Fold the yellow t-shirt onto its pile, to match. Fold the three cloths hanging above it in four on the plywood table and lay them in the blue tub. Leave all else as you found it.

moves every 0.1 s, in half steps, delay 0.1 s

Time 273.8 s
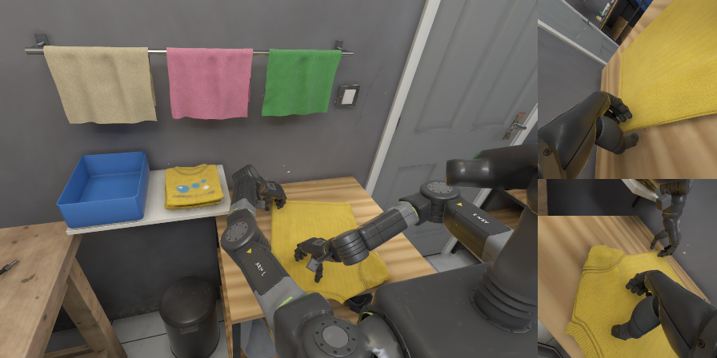C536 R542680384500600501446500584075t515502625i521592625m504591626r488592622l473592608e626619396 L516680453501597524407509466030t515476624i521431625m504430626r487430622l473428609e496629360

R502500500
L502500498
R502500498 Lt499500500
Rm500501500
hold
hold
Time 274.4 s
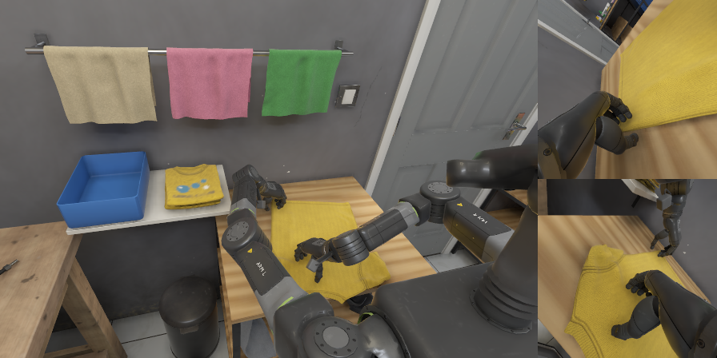C536 R542681384500600501446499584075t515502625i521592625m504592626r488592622l473592608e627619396 L516680453500597524407509466030t515476624i521431625m504430626r487430622l473428609e496629360

hold
R502500498 L501500496
R506500499m501500499 L501498496500498500500
R508500499500498502500 L501500494500496500500
R512500500500496500500 L501500494500496500500
R514498499500494500500t499500499 L501500492500494500500
R516500499500492500500m499500501 L501500492500494500500t502501501
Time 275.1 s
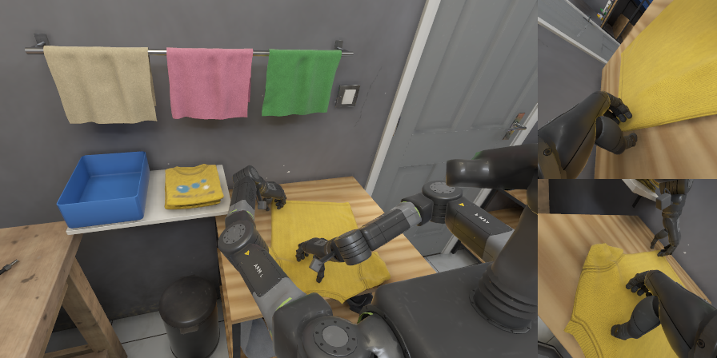C536 R544681384500600500444500583075t516502624i521592625m505592625r488592622l473592608e629619397 L516680452500597524408509463029t513475624i521431625m504430626r487430622l473428609e493630358

R518500499500492500500 L500500490500492500500
R520498500500492500500 L500500488500492500500t503502501
R522500500500490500500 L500502488500490500500
R524500500500490500500 L500502488500490500500t503503500
R524500500500490500500t500500501m500499500 L501502486500490500500t504503500
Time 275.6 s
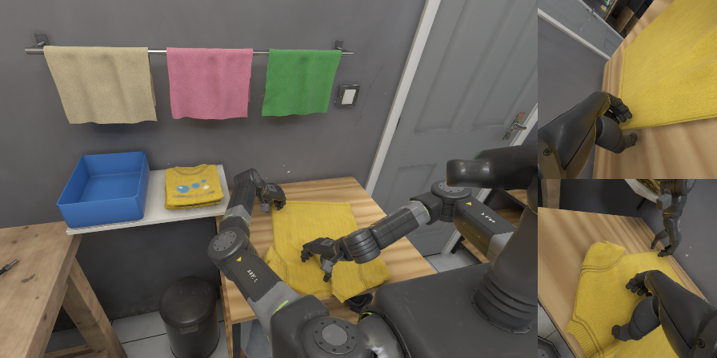C536 R549681384500600501438499578075t515502624i521592625m504592625r488592622l473592608e635618397 L516680451498597525410509456029t513474625i521431625m504430626r487430622l473428609e489632355

R525500498500490500500 L501502484500490500500
R525500498500490500500 L501502482500488500500
R525500498500490500500 L503502482500488500500t504503501
R525500498500490500500 L503504484500490498500
R525500498500490500500 L503504484498490498500
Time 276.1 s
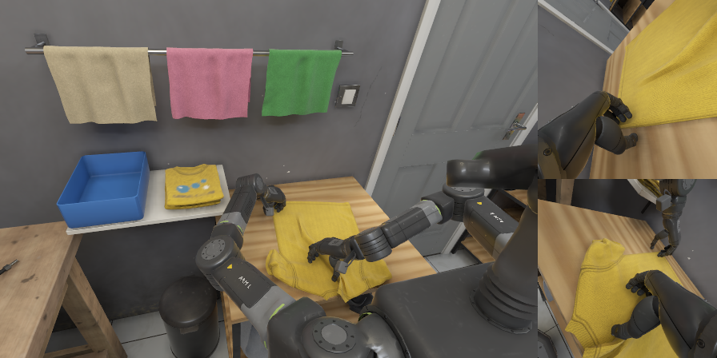C536 R555681384500600501431499572075t515502625i521592625m504592625r488592622l473592608e645617397 L516680447495597525416509447030t515475624i521431625m504430626r487430622l473428609e482634349

R523500498500490500500 L503504484498492500500
R520500500500492500500 L503504484500492500500
R518500499500492500500t499499500 L503504484500492500500
R516500499500494500500 L502504486498494500500
R514500499500496500500 L502504488498496500500
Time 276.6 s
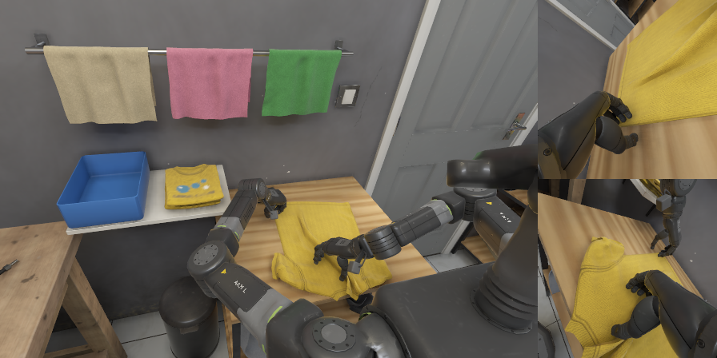C536 R560681384500600501426499567075t515502625i521592625m504592625r488592622l473592608e650616397 L516680444493597524419509442030t515475624i521431625m504430626r487430622l473428609e479635346

R510500500500496500500 L502504490500496500500
R506500499t500499499 L503504492
L501504494
Lt504503500
hold
Lt504504500
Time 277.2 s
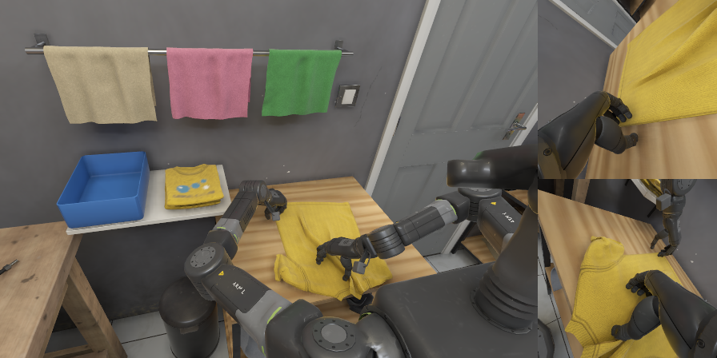C536 R561681384500600501424499565075t515501624i521592625m504592625r488592622l473592608e653616396 L516680443493597524420509440030t515476624i521431625m504430626r487430622l473428609e477635345

hold
R502492498t500508501i500495500m500494500r500496500l500494501
R502482498t500513501i500489500m500489500r500490500l500488501 Lt504503501
R502466498500502500500t500513500i500488500m500488500r500489500l500489501
R502452500498504500500t500500499i500499500m500498500r500493500l500498499
R510448502498508500500t500510499i500495500m500497500r500494500l499499499 Lt504503501
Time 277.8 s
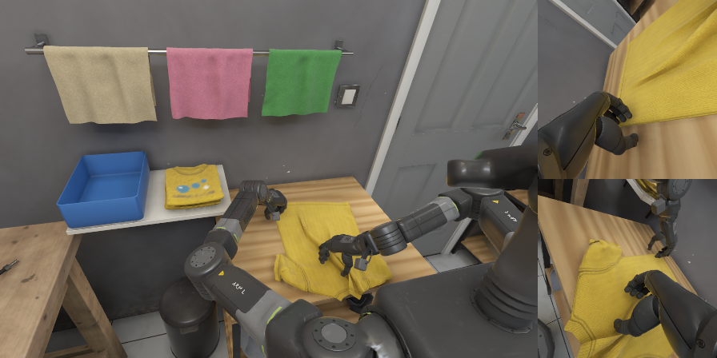C536 R562676384500600500425500566052t515514624i521581625m504581625r488582622l473580610e653614396 L516680443493597524420509440030t515476624i521431625m504430626r487430622l473428609e477635345

R524454504500514500500t501522497i500488499m500494499r500494500l500497500
R537466507500518500500t500504501i500495500m500495500r500497500l500498500e527476495
R548482507500518500500t500502500i500497500m500497500e538486491 Lt503503501
R553492510500518500500t499490501i500503500e545492488
R557494510500518500500
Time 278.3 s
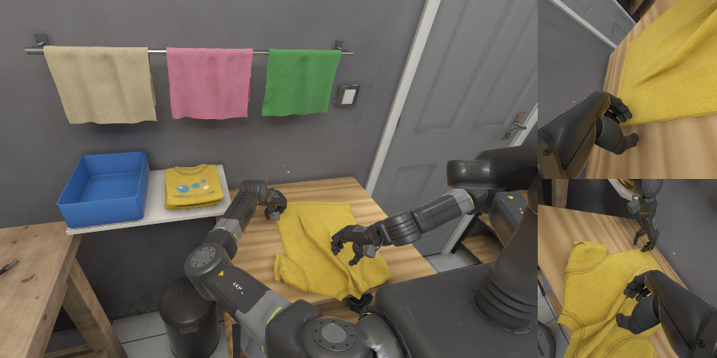C536 R572667386499600500436500577039t515521624i521575625m504577625r488577622l473579609e662607394 L516680443493597524420509440030t515476624i521431625m504430626r487430622l473428609e477635345

R557496508500518500500 Lt503503501
R555496508500518498500
R555500508500518498500
R555502508500520500500
R554510506500520500500
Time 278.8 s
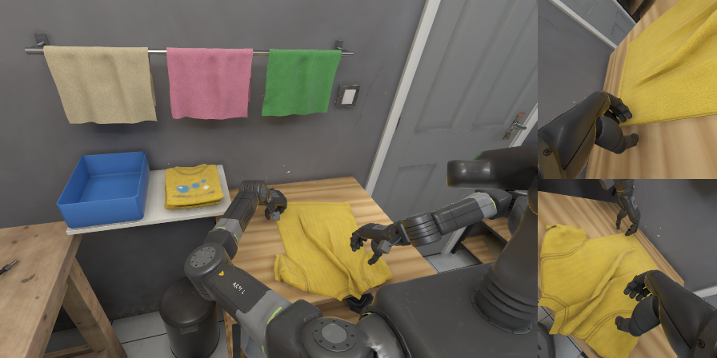C536 R585667389500600500448500585044t515517624i521576625m504576625r488578622l473579609e672608390 L516680443493597524420509440030t515476625i521431625m504430626r487430622l473428609e477635345

R550520505500518500500e535508478
R542532504500516498500
R534540504500514498500
R524540502 Lt503502500
R514534501500504500500
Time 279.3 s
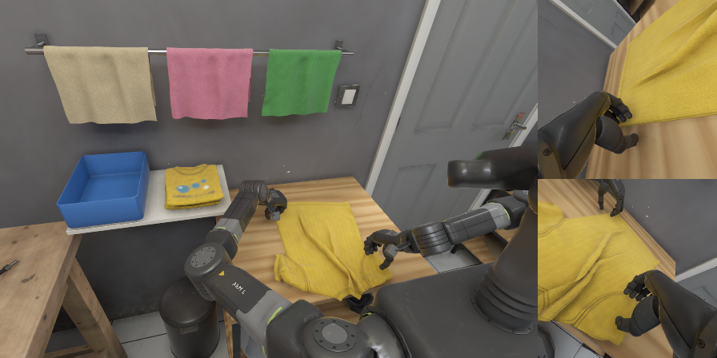C536 R596675390500600500461500592044t515517624i521576625m504576625r488578622l473579609e682611385 L516680443493597524420509440030t515476625i521431625m504430626r487430622l473428609e477635345

R504522499
R500510498
hold
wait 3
R498498500
hold
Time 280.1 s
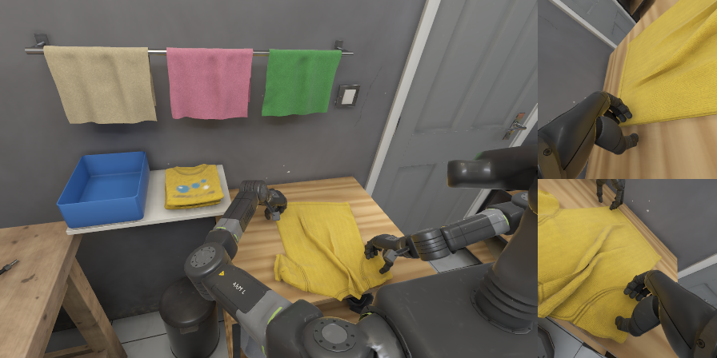C536 R597679390500600500462500592044t515517624i521576625m504576625r488578622l473579609e683615384 L516680443492597524420509440030t515476624i521431625m504430626r487430622l473428609e477635345

R498498500 Lt503501501
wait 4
Lt502502500
R500500498
hold
R500502498
hold
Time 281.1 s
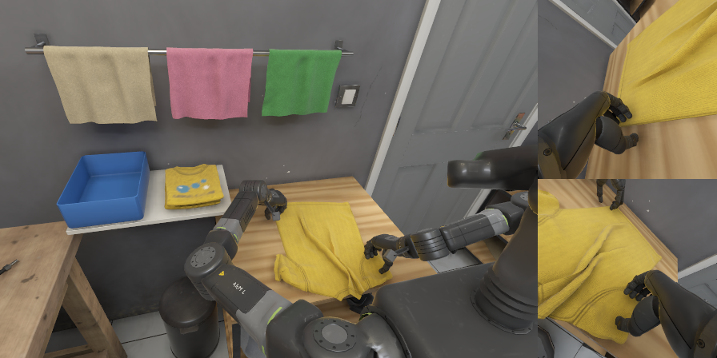C536 R597679390500600500462500592044t515517624i521576625m504576625r488578622l473579609e683615384 L516680443492597524420509440030t515476624i521431625m504430626r487430622l473428609e477635345

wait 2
R500500500
R504500501500498500500 Lt502501500
R511500504
R517500505500496500500
R519500506500496500500
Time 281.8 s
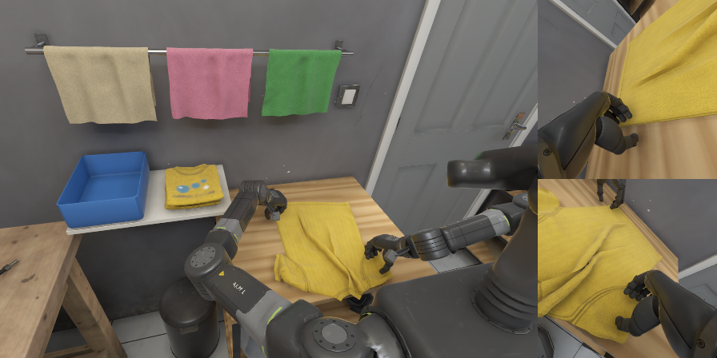C536 R599680391500600500461500592044t515517624i521576625m504576625r488578622l473579609e686615382 L516680443492597524420509440030t515476624i521431625m504430626r487430622l473428609e477635345

R519500508500496500500
R519500508500496500500
R519500508500496500500
R519500508500496500500
R519500508500496500500 Lt503501501
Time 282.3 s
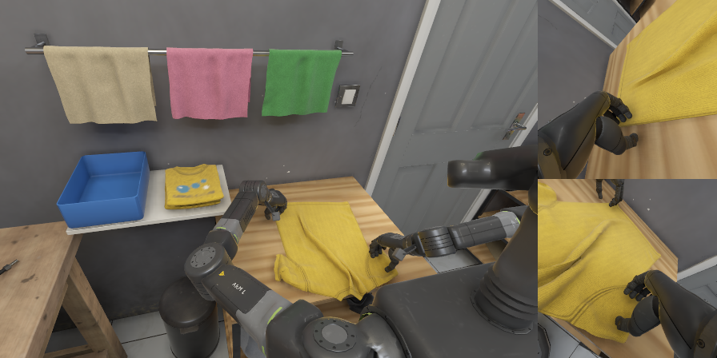C536 R603680393500600500458500591044t515517624i521576625m504576625r488578622l473579609e691614378 L516680443492597524420509440030t515476624i521431625m504430626r487430622l473428609e477635345

R519500508500496500500
R519500506500496500500
R519500506500496500500
R519500508500494500500
R519500508
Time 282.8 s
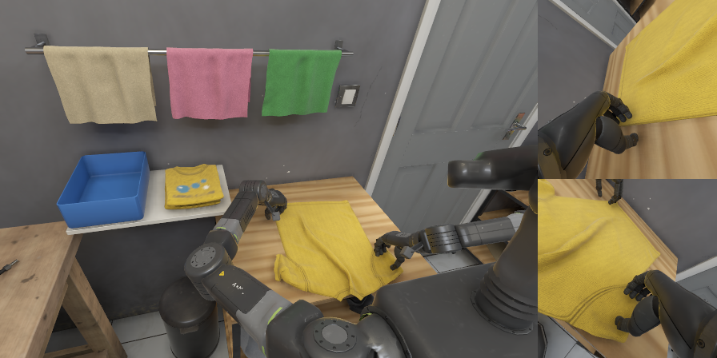C536 R608680395500600499454501589044t515517624i521576625m504576625r488578622l473579609e697613373 L516680443492597524420509440030t515476625i521431625m504430626r487430622l473428609e477635345

R519500508502496500500
R519500506502496500500t500499501
R519500508500496500500
R517500507500496500500
R513500504 L500504498
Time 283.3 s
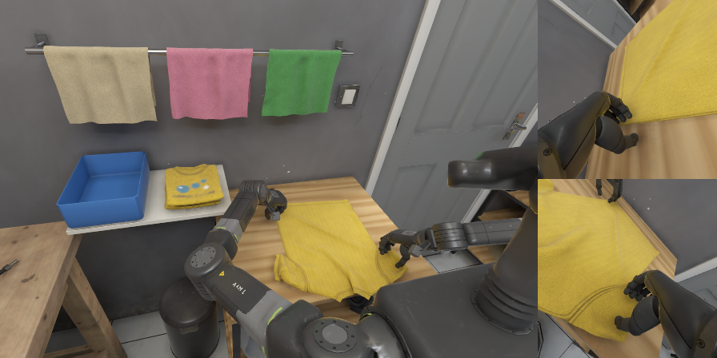C536 R613680398500600499450501587044t516517625i521576625m504576625r488578622l473579609e702611366 L516680443492597524420509440030t515475625i521431625m504430626r487430622l473428609e477635345

R510500502t498499500
hold
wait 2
Rt498499499
R500494500500498500500t499504499i500496500m500496500r500495500l500497500 L500502498498500498500t503502500
R498476500502496500500t500509499m500498500r500494500l500494500 L500496498496502497500
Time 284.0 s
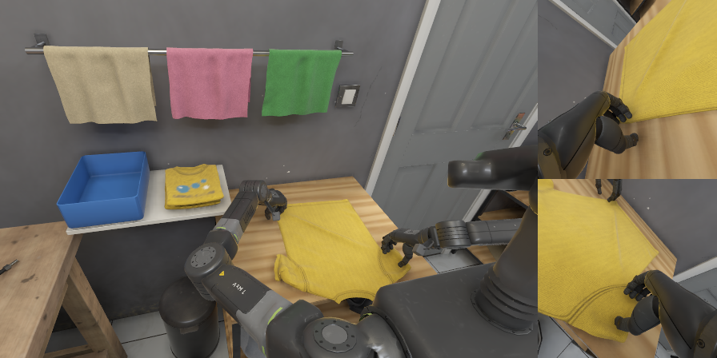C536 R615680398500600499449501586044t515517624i521576625m504576625r488577622l473579609e703611365 L516680443492597524420509440030t515476625i521431625m504430626r487430622l473428609e478635345

R490454498502492500500t502520496i500491499m500496499 L500488500492504497500
R475438493502484500500t503528492i500487497m500493498r500496500l500495500 L500480502491508496500t502501500
R457436492502478500500t500495501i500501500m500499500r500501500l500501500 L502478502489510494500t499499500
R445454490500476500500m500501501 L502486500491508496500t498499500
R461480493500484500500l500502500 Lt498499500
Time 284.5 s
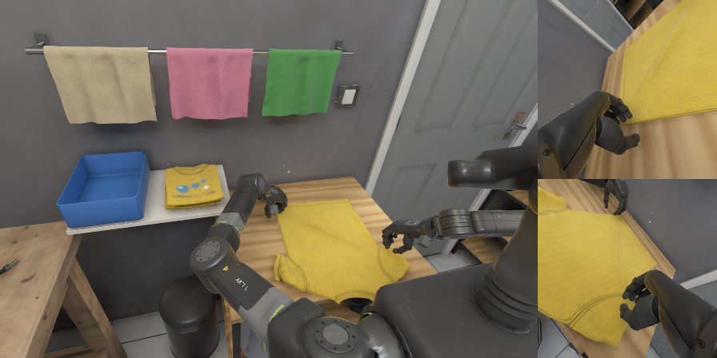C536 R609668398500600501439499579021t516533622i521568624m504570624r488572622l473574609e701607368 L517677443497599516417507444031t517477625i521431625m504430626r487430622l473428609e481632349

R485494495t499493501
L500498498
hold
hold
hold
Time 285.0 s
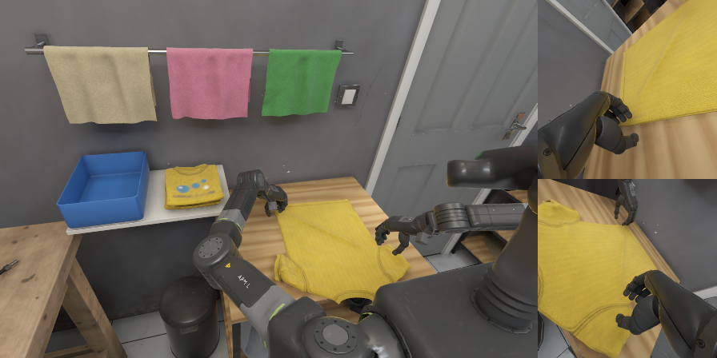C536 R606667397500600501435499576036t515521624i521572625m504572625r488573622l473575609e700606370 L517677443497599515417506445031t516476625i521431625m504430626r487430622l473428609e481632350

R481494494500494500500 L500498500
R461490491500488500500 L502496500498502500500
R435486486500480500500 L502496500496504499500
R420486483500474500500 L504496501496504499500
R410486480500470500500e428486560 L504496503496504499500
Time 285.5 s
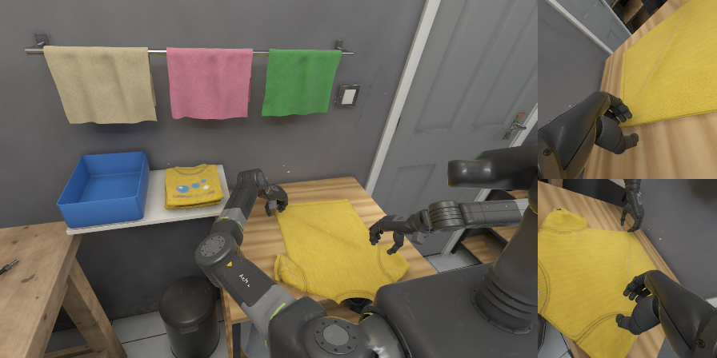C536 R599665395500600500429499571036t515521624i521572625m504572625r488573622l473575609e695606375 L517677444498599514416506446031t516476625i521431625m504430626r487430622l473428609e482632351

R410488480500470500500 L504494503496506499500
R410490480500472500500 L504496501494506499500
R410492482500472500500 L504496501494504499500
R410494482500472500500 L502498502496504499500
R410496482500472500500e412492535 L504496503496506499500
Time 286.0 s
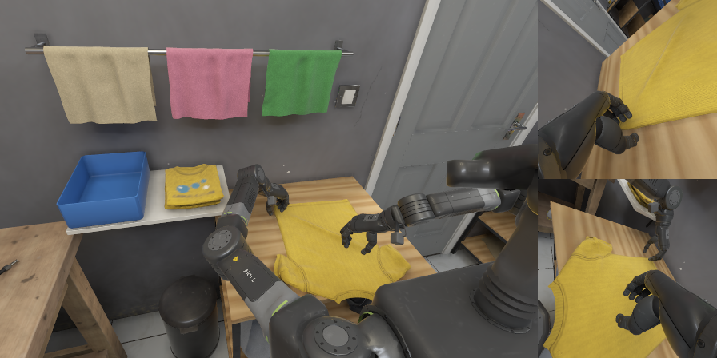C536 R573663391501600500412500547036t515521624i521572625m504572625r488573622l473575609e669603392 L519676444499600509414504449031t516476625i521431625m504430626r487430622l473428609e487630355

R410498482500472500500e413492529 L502498500496506499500
R410500482500472500500e415496523 L504496501496506499500
R409502484500474500500e411502518 L502498500496506499500
R411506484500474500500e412504515 L502498500494506499500
R411508484500474500500e411508508 L502500500494504499500
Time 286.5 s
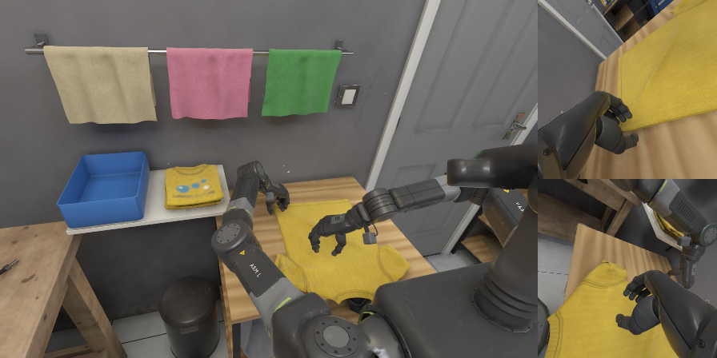C536 R549663386502600500403502524036t515521624i521572625m504572625r488573622l473575609e646602398 L519677445501600505411503454031t516476625i521431625m504430626r487430622l473428609e492628358

R411508484500474500500e414510503 L504498503496504499500
R412510482500474502500e413514498 L504500501496506499500
R416518483500472500500
R422528484502470500500 L502502498498504500500
R432538484502472502500 L502504498
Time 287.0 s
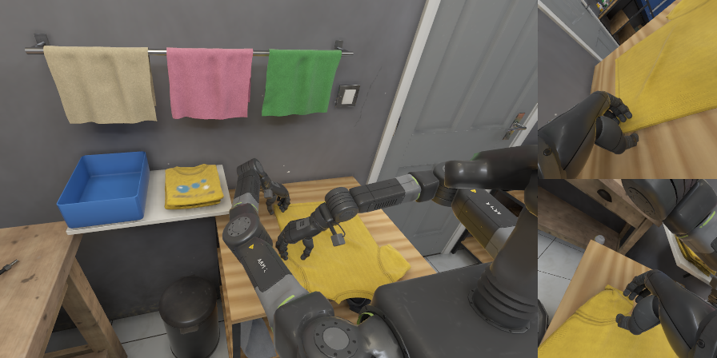C536 R526667383503600500400503499036t515521624i521572625m504572625r488573622l473575609e623607397 L519677446502600501409502458031t516476625i521431625m504430626r487430622l473428609e497626362

R455544488500480502500 L504508499
R477540492500486502500 L502508498
R492524497 L503504496
R500508498 L503500496
hold
